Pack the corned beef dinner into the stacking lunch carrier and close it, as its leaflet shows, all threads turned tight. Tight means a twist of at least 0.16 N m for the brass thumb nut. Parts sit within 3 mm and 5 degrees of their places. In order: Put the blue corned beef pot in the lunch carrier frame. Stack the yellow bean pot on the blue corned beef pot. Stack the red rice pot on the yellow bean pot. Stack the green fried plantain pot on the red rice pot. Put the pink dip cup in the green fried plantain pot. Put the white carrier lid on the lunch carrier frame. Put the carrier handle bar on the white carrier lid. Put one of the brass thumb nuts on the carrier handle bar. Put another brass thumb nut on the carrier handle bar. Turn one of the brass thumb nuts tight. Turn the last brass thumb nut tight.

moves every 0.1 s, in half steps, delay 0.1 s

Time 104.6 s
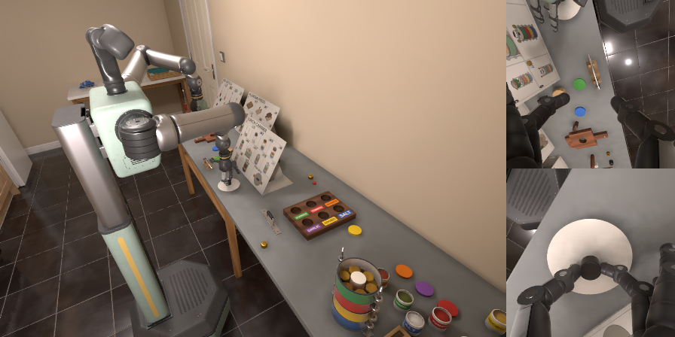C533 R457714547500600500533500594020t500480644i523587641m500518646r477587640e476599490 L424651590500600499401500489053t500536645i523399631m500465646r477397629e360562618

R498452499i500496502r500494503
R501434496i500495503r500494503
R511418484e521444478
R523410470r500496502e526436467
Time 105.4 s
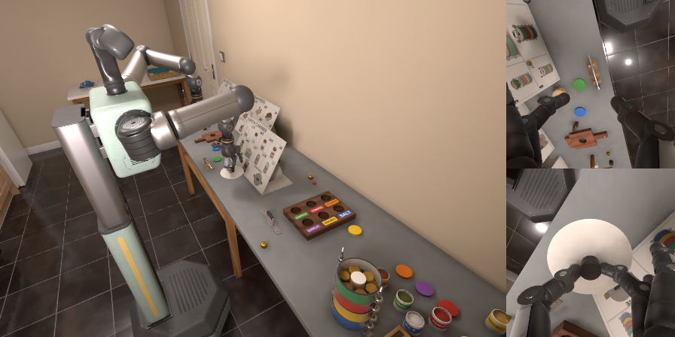C533 R468686534500600500534500594020t500480644i523580645m500518646r477578645e488578472 L424651590500600499401500489053t500536645i523399631m500465646r477397629e360562618

R562460424500504500500e531468421
R563464423e526474420
R563468423e523476415
R565470424500502500500e515478421
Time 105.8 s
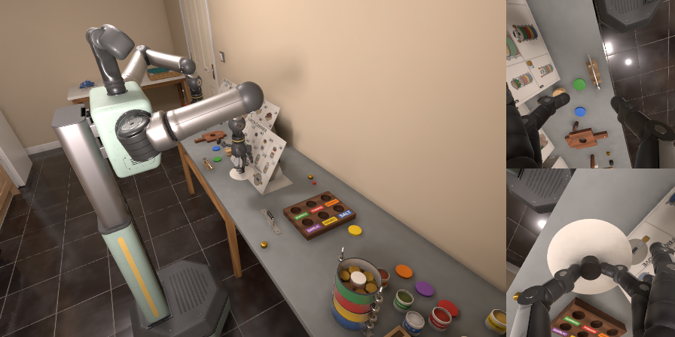C533 R482678517500600500536500593020t500480644i523580645m500518646r477578645e495571453 L424651590500600499401500489053t500536645i523399631m500465646r477397629e359562618

R568470421498504499500e511478420
R566470420e506480419
R563470423500502500500e502484420
R561472426500504500500e499486428
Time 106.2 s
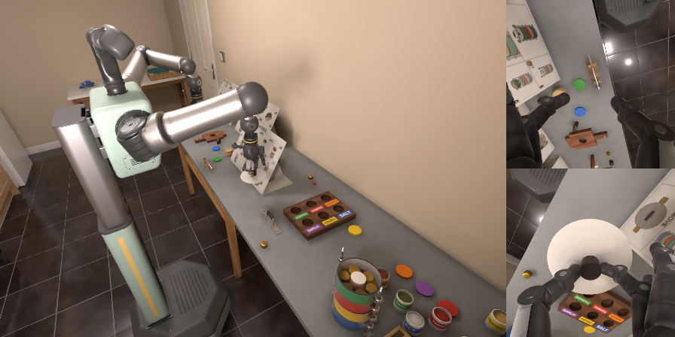C533 R494672502500600500538500593020t500480644i523580645m500518646r477578645e496568439 L424651590500600499401500489053t500536645i523399631m500465646r477397629e359562618

R549476439
R534484458
R517490477
hold
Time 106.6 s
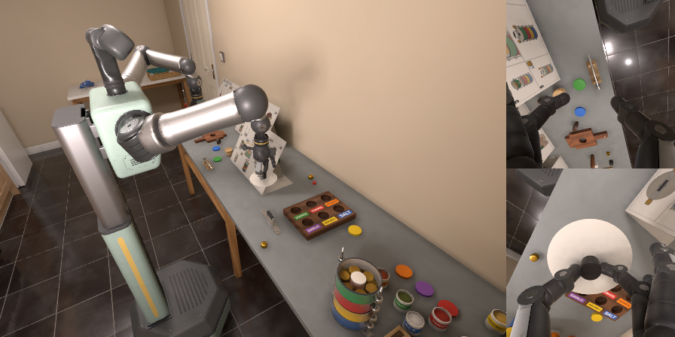C533 R504668491500600500539500592020t500480644i523580645m500518646r477578645e495565425 L424651589500600500401500489053t500536645i523399631m500465646r477397629e359562618

hold
hold
hold
B501493497
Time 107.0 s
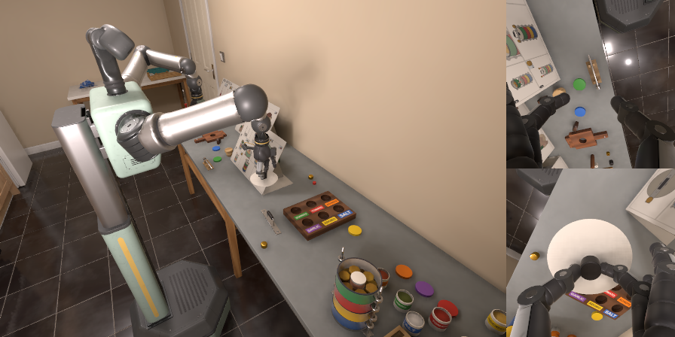C533 R504668491500600500539500592020t500480644i523580645m500518646r477578645e495565424 L424651590500600499401500489053t500536645i523399631m500465646r477397629e359562618

B502481491
B503469485
B504457478
B504448474
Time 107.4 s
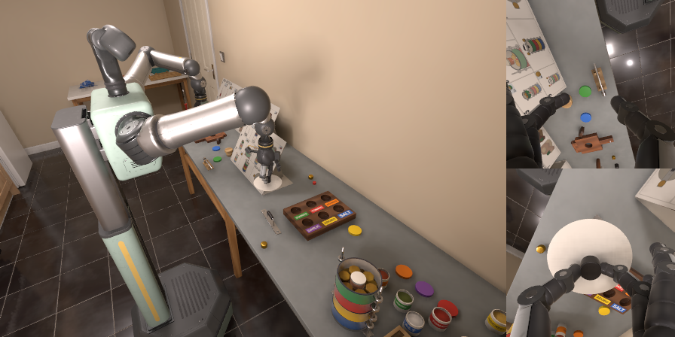C533 R509668479500600499542500591020t500480644i523580645m500518646r477578645e498565414 L433651581500600499400500492053t500536645i523399631m500465646r477397629e368562612

R502500494 B505441471
B505440470
R495496504500500500500 B505439469
B505442471
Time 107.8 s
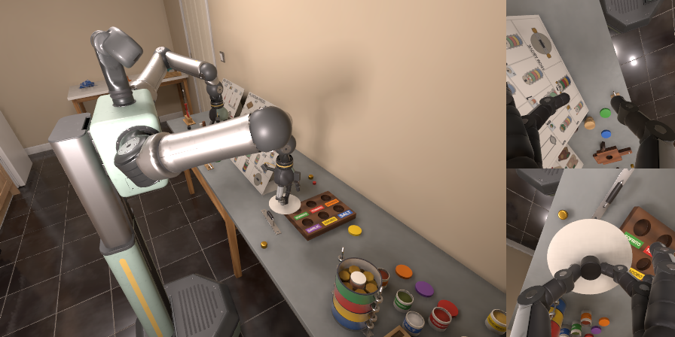C533 R525668439500600500551500586020t500480644i523580645m500518646r477578645e507565374 L459651547500600500400500503053t500536645i523399631m500465646r477397629e398562585

R494496501 B505447474
B504456478
B503467483
B502478489
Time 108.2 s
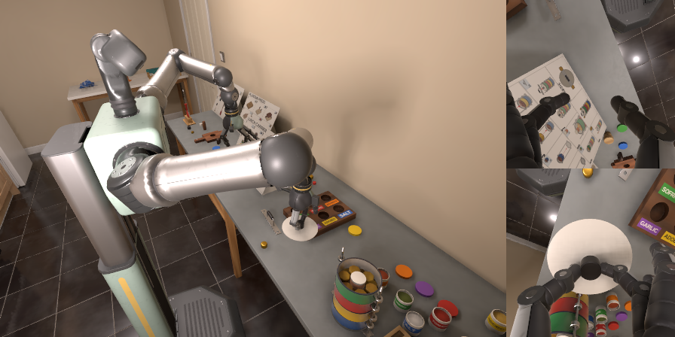C533 R532669412500600501557500582020t500480644i523580645m500518646r477578645e510565352 L474650525499600500400499509053t500536645i523399631m500465646r477397629e413562569

hold
hold
hold
hold
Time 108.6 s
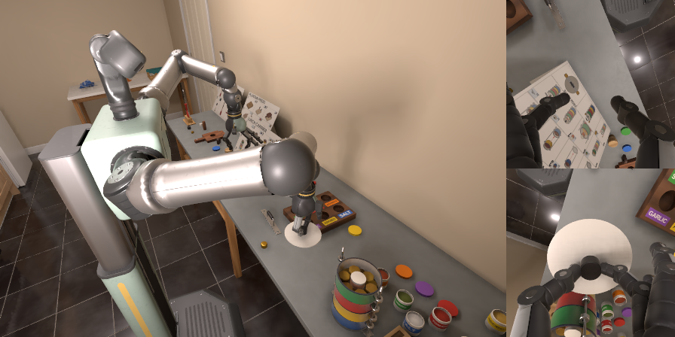C533 R532668409500600500557500582020t500480644i523580645m500518646r477578645e511565345 L475651523500600499401500510053t500536645i523399631m500465646r477397629e418562564

hold
hold
hold
hold
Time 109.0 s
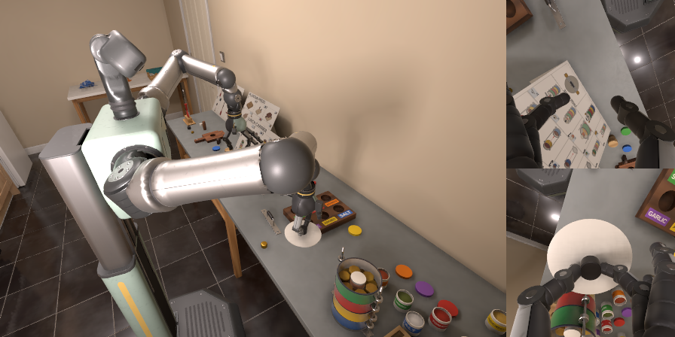C533 R533668408500600500558500582020t500480644i523580645m500518646r477578645e510565345 L476651521500600500401500510053t500536645i523399631m500465646r477397629e418562564

hold
R506482489
R517464473
R529444454
